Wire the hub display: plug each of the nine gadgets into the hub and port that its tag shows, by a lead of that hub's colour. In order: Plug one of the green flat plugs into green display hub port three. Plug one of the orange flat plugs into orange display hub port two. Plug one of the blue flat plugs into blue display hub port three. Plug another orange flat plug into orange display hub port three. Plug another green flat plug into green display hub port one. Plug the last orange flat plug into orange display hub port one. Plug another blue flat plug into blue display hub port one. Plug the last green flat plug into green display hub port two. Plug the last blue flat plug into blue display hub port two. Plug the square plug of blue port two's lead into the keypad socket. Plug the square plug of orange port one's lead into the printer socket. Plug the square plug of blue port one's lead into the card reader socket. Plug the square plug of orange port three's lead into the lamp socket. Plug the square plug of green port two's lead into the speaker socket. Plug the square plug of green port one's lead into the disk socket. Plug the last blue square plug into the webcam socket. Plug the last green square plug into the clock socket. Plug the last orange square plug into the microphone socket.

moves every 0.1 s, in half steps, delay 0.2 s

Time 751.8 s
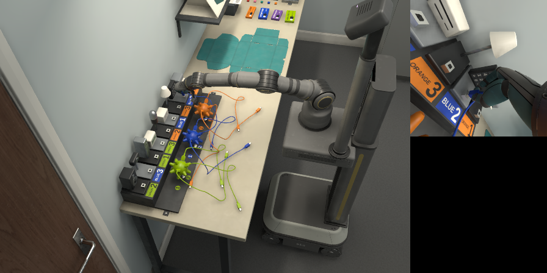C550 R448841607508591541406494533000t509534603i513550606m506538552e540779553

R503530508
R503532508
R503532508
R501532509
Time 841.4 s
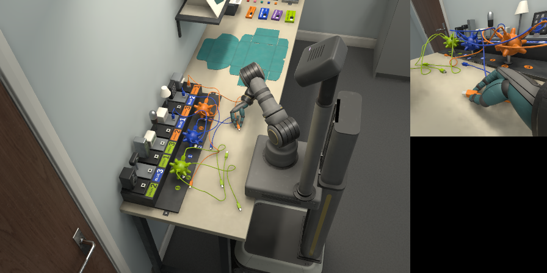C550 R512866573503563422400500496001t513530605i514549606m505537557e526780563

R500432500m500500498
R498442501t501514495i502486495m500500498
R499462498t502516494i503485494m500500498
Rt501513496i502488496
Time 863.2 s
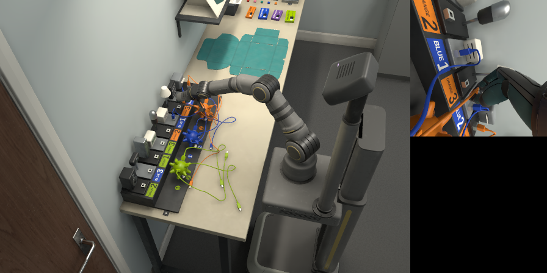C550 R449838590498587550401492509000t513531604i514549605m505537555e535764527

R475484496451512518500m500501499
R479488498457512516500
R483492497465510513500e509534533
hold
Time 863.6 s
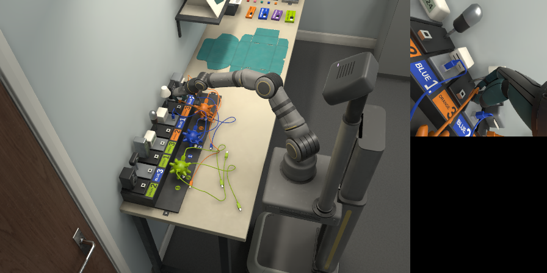C550 R445835588492596526403487519000t513531604i514549605m505537553e540770536

R494498499488502504500
hold
hold
hold
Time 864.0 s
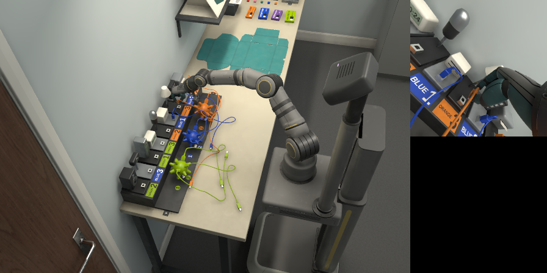C550 R443835588488598514404485524000t513531604i514549605m505538553e541774540

hold
R500510500491506504500t504520492i503480492
R500520500483512507500i503481492
R501524502t504519493i503482493
R501520502t503518493
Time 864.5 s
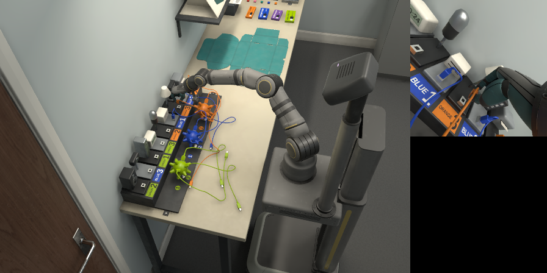C550 R443835588488598513404485524000t513531605i514549605m505538553e541774541

R501514502i503483493
R500508500498502501500t502517493i500482492
R500506500497502500500
R500502500492502499500t502517494i497483493
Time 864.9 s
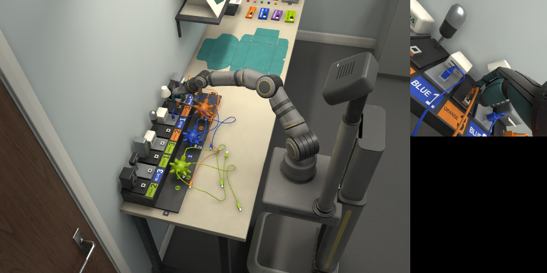C550 R443838588485599507406484530000t514531605i518549606m505538553e541776542

R503502500484502502500t503516494i494485494
R504502502474500504500
R506502505466494507500
R506502508461490508500
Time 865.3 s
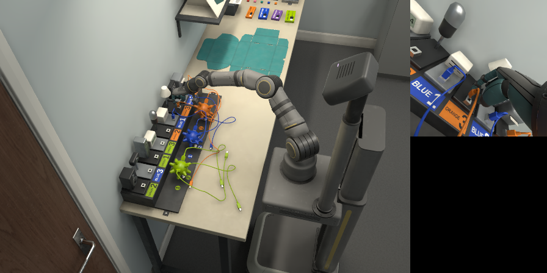C550 R443839587485599504406485531000t509533604i520549606m505538553e541777542

R507502510467496509500
R506502508473506510500
R504502505479516508500
R502504506480518507500
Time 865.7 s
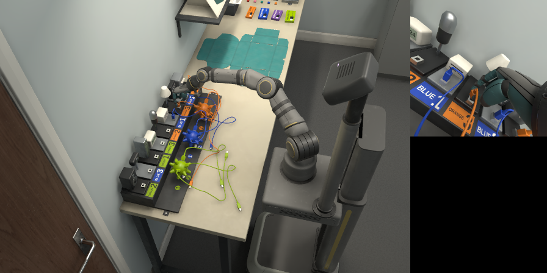C550 R444839588482597486406487531000t508533604i520548606m505538553e542785547

R500504507486510505500
R499506508491498501500
R497506510496492501500
R497506510499490498500
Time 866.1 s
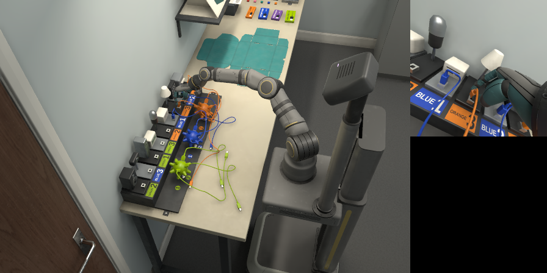C550 R444839589476594477409487540000t508534603i520548606m505538553e544786548

hold
hold
R498506501
hold
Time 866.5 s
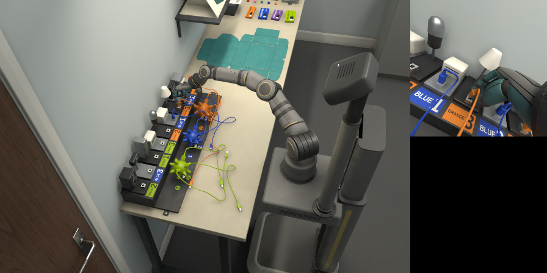C550 R444839590477594474408487536000t508533603i520548606m505538553e542790549

hold
R498500501
R498494501
R498490501
R497486500502502499500
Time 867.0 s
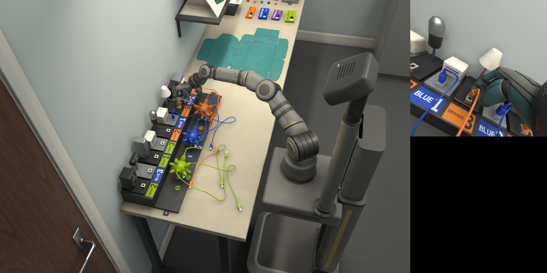C550 R444839590477594474407487535000t508533603i520548606m505538553e542790549

R498486497506516495500
R497490492512532493500
R499494488517544490500
R501496487519550489500
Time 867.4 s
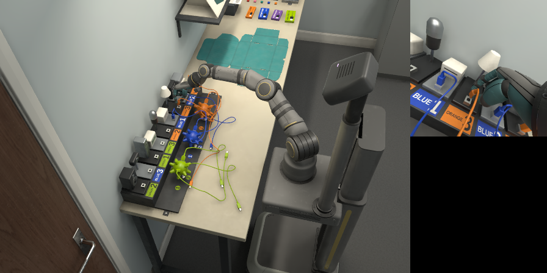C550 R444838590478595476409488539000t508533603i520548606m505538553e542788548

R501498487521552488500
R500496490521552488500
R499494491519550489500
R498490494519546491500
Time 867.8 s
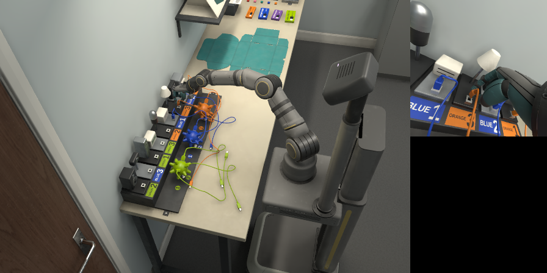C550 R443838588480598491421489560000t508533603i520548606m505538553e540775540

R498490494514536495500
R498490497510524497500
R499494498506514498500
hold
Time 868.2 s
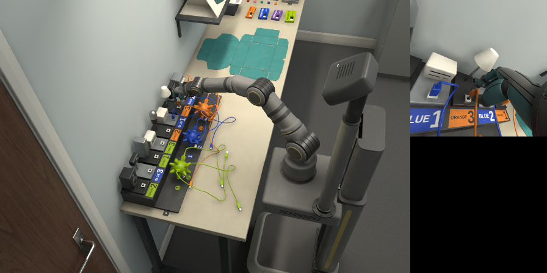C550 R443837588484599504436486576000t508533603i520548606m505538553e531768526

hold
hold
hold
Rt506513495i496485493
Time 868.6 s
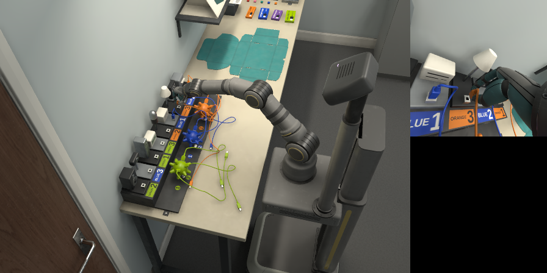C550 R443837588485599507439485578000t508533603i520548606m505538553e528767523

Rt506511497i495487495
Rt506510497i496488495
Rt507510497i500489496
Rt506511497
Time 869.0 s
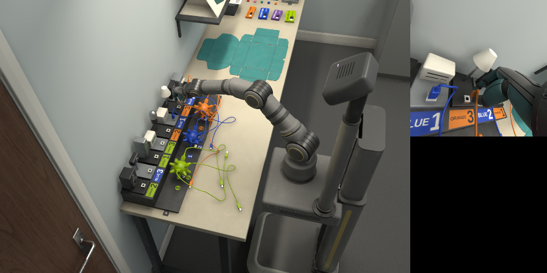C550 R443837588485599507439485578000t507531604i514549606m505538553e528767523

Ri502490497
Rt504511497
Ri501491497
hold
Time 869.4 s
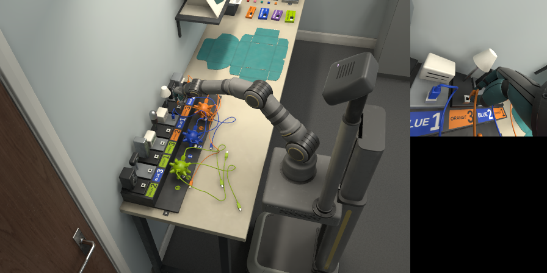C550 R443837588485599507439485578002t510529605i514549606m505538553e528767523

Rt503511497
hold
hold
R500500500500484497500
